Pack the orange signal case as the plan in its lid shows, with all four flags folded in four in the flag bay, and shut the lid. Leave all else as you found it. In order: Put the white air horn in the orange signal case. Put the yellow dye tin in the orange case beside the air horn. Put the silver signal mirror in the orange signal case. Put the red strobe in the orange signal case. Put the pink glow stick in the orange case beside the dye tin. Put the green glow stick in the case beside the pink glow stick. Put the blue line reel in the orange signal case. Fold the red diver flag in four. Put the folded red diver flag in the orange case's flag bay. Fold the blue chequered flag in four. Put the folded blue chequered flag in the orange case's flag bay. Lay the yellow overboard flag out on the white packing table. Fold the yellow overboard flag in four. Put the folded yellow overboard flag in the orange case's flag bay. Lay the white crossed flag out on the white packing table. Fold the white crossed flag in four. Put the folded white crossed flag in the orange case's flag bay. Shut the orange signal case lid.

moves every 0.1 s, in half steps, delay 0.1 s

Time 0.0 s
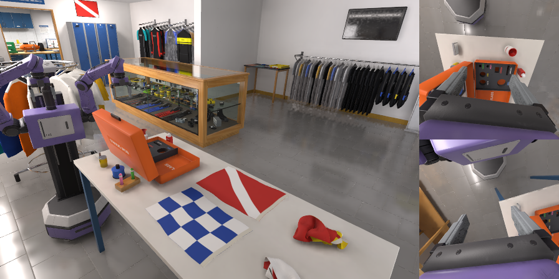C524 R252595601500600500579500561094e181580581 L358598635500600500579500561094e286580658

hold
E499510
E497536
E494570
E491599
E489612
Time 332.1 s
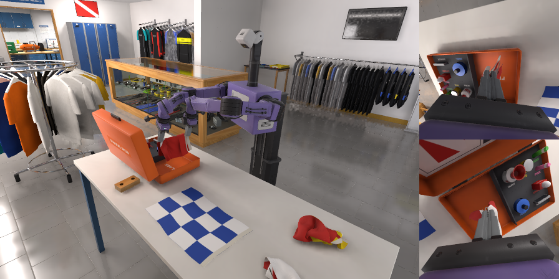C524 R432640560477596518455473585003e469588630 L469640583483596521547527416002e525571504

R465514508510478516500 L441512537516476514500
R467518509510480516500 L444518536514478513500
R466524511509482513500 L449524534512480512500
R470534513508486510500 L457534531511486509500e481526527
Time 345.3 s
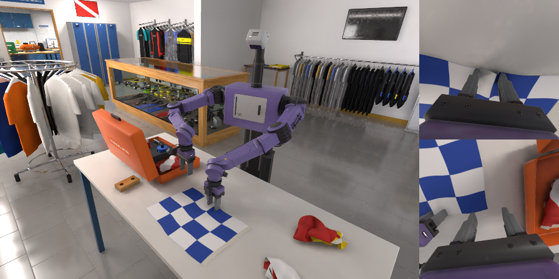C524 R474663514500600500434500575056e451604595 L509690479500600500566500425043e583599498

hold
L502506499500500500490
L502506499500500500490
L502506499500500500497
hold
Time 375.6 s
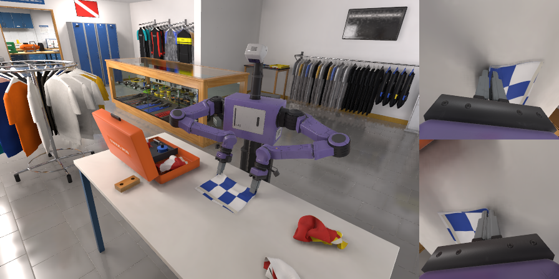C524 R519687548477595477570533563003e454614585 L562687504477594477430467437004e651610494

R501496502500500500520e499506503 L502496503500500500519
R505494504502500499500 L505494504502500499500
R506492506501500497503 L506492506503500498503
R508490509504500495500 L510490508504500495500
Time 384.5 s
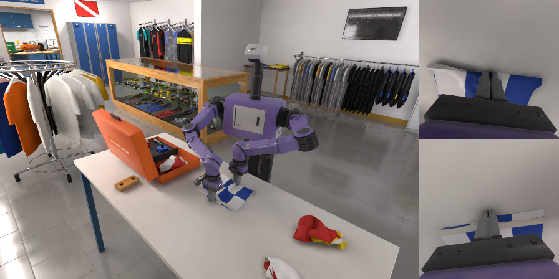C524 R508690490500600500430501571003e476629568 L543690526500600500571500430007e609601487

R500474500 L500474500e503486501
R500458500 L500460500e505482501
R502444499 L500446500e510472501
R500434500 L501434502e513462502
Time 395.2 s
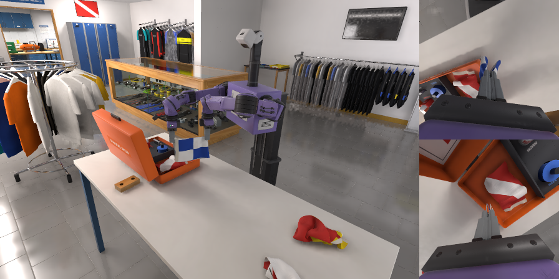C524 R450637552496600503478497597003e468593632 L499637564498600503523504403002e539564491

R442492515512482517500 L431494554516480508500e464512530
R445492514512480517500 L431492554516480509500e463514532
R445492514512480517500 L429492553516480509500
R448496513512480517500 L429494553516480509500
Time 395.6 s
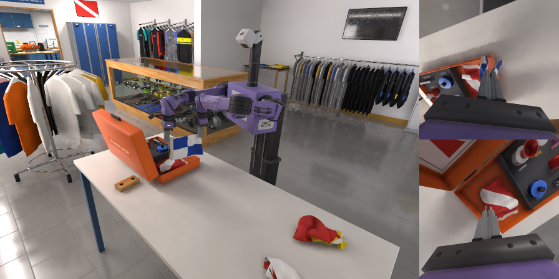C524 R441636554487599508469488594003e468592631 L488637572494599511533512406002e534566496

R448498511511480518500 L431500550516480509500
R451504511509480519500 L433504546516478512500e471520529
R455506508509480519500 L433506544516478514500
R457510507509480519500e501514503 L432508542516476514500
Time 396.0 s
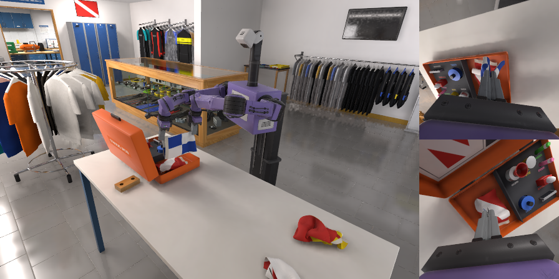C524 R433636556478597512461479590003e469591630 L478636580488598518542521412002e529568501

R460512506509480519500e501516503 L433510540516476514500
R461512504509480519500e502518505 L434512538514476513500
R461512504508480521500 L436512539514476513500
R463514505509480519500 L439514538514478513500
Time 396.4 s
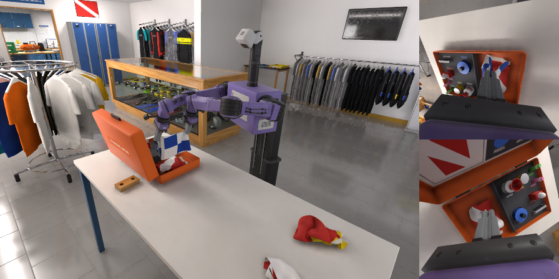C524 R427638557467593514454471584003e469593630 L468638587479595523551531420002e525571505

R464516506507482519500 L442516535512480512500
R468520507507486514500 L448520531510484511500e481524527
R471526511504488511500 L456526528509488509500
R476532513503492508500 L467532524
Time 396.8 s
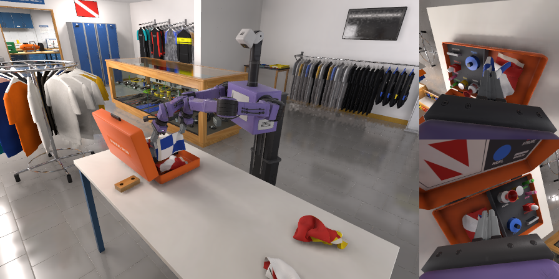C524 R421640558457589514449463578003e469595631 L458640593471592527557539428002e521574510

R480536515502496505500 L473536521505496504500
R482536516 L481538518503498503500
R484534515 L484534515
R488526512 L491526511
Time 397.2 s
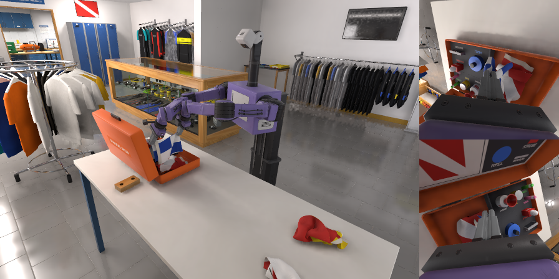C524 R418645560453587514448460575003e468597633 L454645596468590528559542431002e519578514

R492520507 L492518507
hold
L499506502
hold
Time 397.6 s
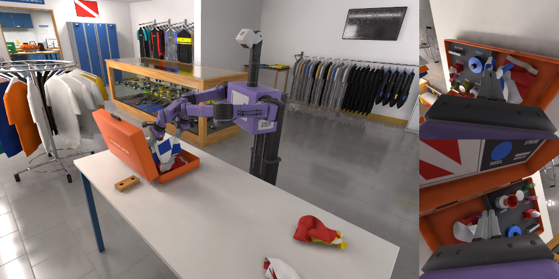C524 R416649562453587514448460575003e468598634 L452649598467590529558543431002e518580516

R500500500502500501500
hold
hold
hold
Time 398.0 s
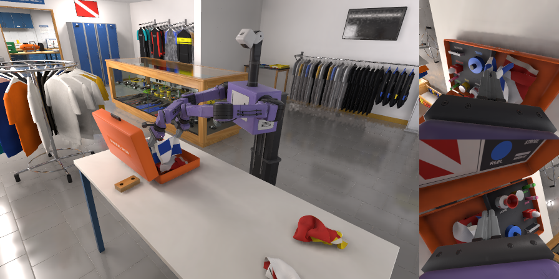C524 R416649562453587515448459575003e468598634 L452649598467590529558543431002e518580516

hold
hold
hold
hold
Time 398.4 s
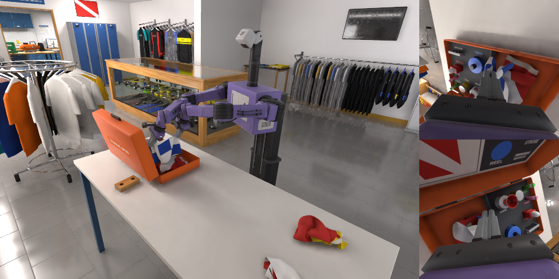C524 R416649562453587515448459575003e468598633 L452649598467590529558543431002e518580516

hold
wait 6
R500496500 L499496502
R499492502e500504500 L499492502501500503500
R497486503502500501500 L496486505
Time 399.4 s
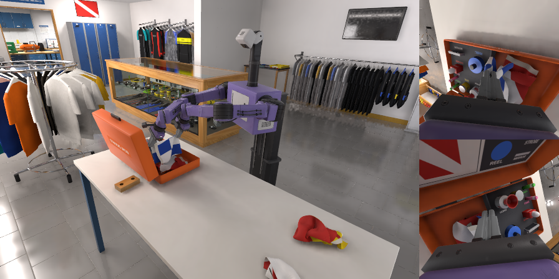C524 R416649562453587515448459575003e468598633 L452649598467590529558543431002e518580516

R495482506504502500500 L496482505502500505500e502496496
R492478507506502501500 L492476507502500505500e500498500
R491474511509502500500 L491474511502500505500
R487476514511500501500 L487476514501500507500
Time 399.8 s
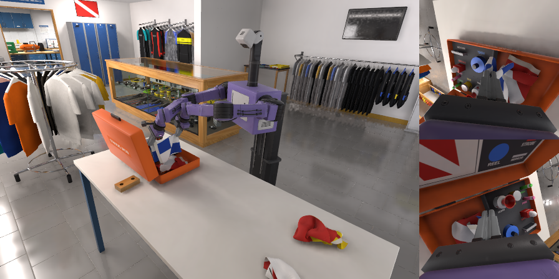C524 R415647563453587517449458575003e468598633 L451647599465589530558545432002e518579516

R484478515512500499500 L484478517503500508500
R483484518512502499500 L483484518
R484488517 L484488517502500505500
R487492514507502499500 L485492513502500505500
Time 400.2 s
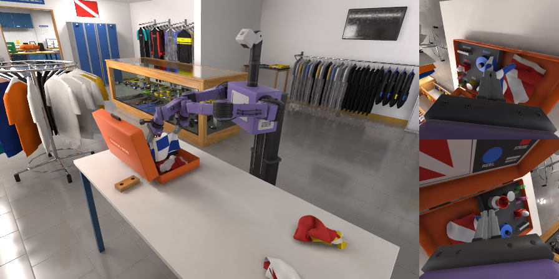C524 R413643565453586522449454573003e468596632 L449643601462587530556548432002e518578517

R490494508504500500500 L490496508
R493496506 L495498506
R497498503
hold
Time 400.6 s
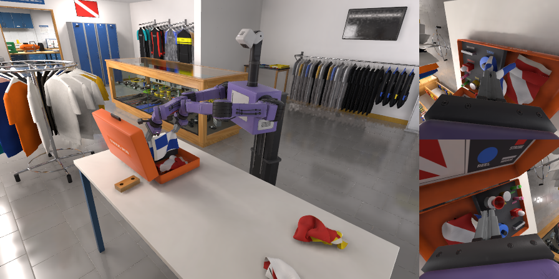C524 R411642567454585525449452571003e469595631 L447642603461586531555549432002e517578519

hold
hold
hold
hold
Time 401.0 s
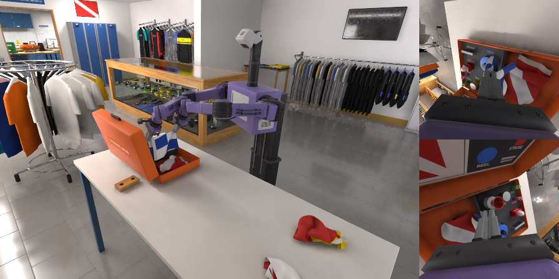C524 R411642567454585525449452571003e469595631 L447642603460586531555550433002e517578519

hold
hold
hold
hold
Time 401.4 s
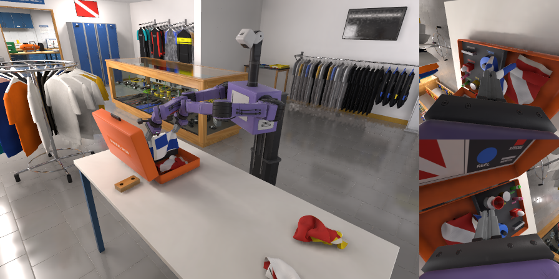C524 R411642567454585525449452571003e469595631 L447642603460586531555550433002e517578519

hold
hold
hold
hold
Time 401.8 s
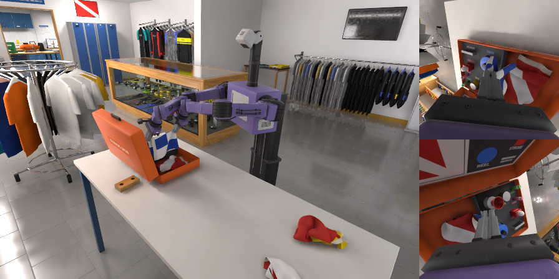C524 R411642567454585525449452571003e469595631 L447642603460586531555550433002e517578519

hold
hold
hold
R500504500 L500504500
R500510500 L500508500
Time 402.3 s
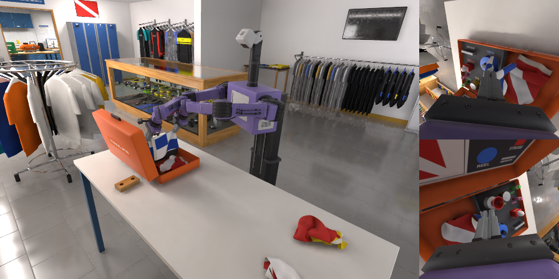C524 R411642567454585525449452571003e469595631 L447642603460586531555550433002e517578519

R503520499 L500518500
R503528499 L501526498
R503536499e504520495 L503536499e500524500
R503542499e505524494 L503542497
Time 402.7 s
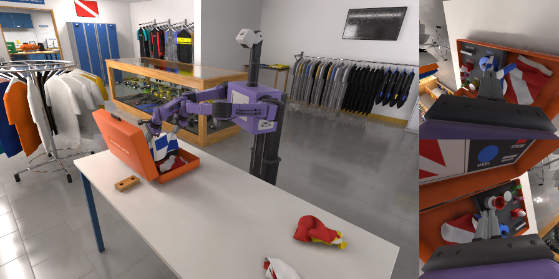C524 R411645567454585525449452571003e469595631 L447645603460586531555549432002e517579519

R503546497 L503548497
R504546495 L504548495
R507544494499500502500 L507546494
R511542490497500503500 L511540490
